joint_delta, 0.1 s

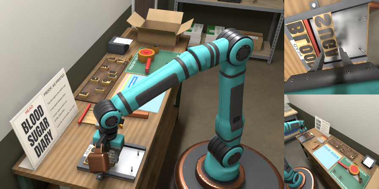R joints -17 4 108 0 68 -49, 647 182 39, 0 -1 -100, -92 40 0, 48. Camera 662 1046 942, -13 -81 -57, -99 14 2

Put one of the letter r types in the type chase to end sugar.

R503494488500518497500
